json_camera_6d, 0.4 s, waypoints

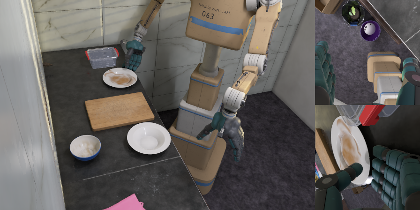R -202 -275 2101, -32 95 -6, 21 13 97, 20, tips 0 -25 180, 43 21 183, 14 21 183, -14 21 183, -43 21 183. L 285 175 1385, -8 76 64, -91 -32 27, 156, tips 0 97 180, 43 -93 183, 14 -93 183, -14 -93 183, -43 -93 183. Camera 2018, 8 -76 -64
{"right": {"position": [-0.202, -0.275, 2.101], "rotation": [-0.925, -0.295, 0.239, 0.210, 0.126, 0.970], "gripper": 0.020, "thumb": [0.000, -0.025, 0.180], "index": [0.043, 0.021, 0.183], "middle": [0.014, 0.021, 0.183], "ring": [-0.014, 0.021, 0.183], "little": [-0.043, 0.021, 0.183]}, "left": {"position": [0.285, 0.175, 1.385], "rotation": [-0.415, 0.562, -0.716, -0.907, -0.322, 0.273], "gripper": 0.156, "thumb": [0.000, 0.097, 0.180], "index": [0.043, -0.093, 0.183], "middle": [0.014, -0.093, 0.183], "ring": [-0.014, -0.093, 0.183], "little": [-0.043, -0.093, 0.183]}}

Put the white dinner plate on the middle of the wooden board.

{"right": {"position": [-0.202, -0.267, 2.109], "rotation": [-0.924, -0.300, 0.235, 0.204, 0.131, 0.970], "gripper": 0.020, "thumb": [0.000, -0.025, 0.180], "index": [0.043, 0.022, 0.183], "middle": [0.014, 0.022, 0.183], "ring": [-0.014, 0.022, 0.183], "little": [-0.043, 0.022, 0.183]}, "left": {"position": [0.286, 0.174, 1.385], "rotation": [-0.415, 0.561, -0.716, -0.907, -0.322, 0.272], "gripper": 0.156, "thumb": [0.000, 0.097, 0.180], "index": [0.043, -0.093, 0.183], "middle": [0.014, -0.093, 0.183], "ring": [-0.014, -0.093, 0.183], "little": [-0.043, -0.093, 0.183]}}
